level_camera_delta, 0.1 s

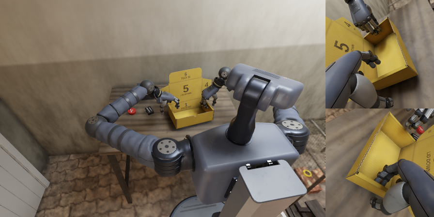R 260 793 854, 17 98 2, -96 17 -20, 29, tips 15 24 124, 24 69 125, 6 69 125, -10 40 69, -22 40 58. L 7 753 781, 4 100 -2, -90 3 -44, 80, tips 15 -5 125, 24 -99 122, 6 -99 122, -10 -40 65, -22 -39 57. Base. Camera 873, -3 69 73, 100 4 0

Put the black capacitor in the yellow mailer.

R512468490500505501508t500495500i500505500m500504500r500500497l500500501 L484500495499481497505t500506500i500504503m500502503r500500500l500500502
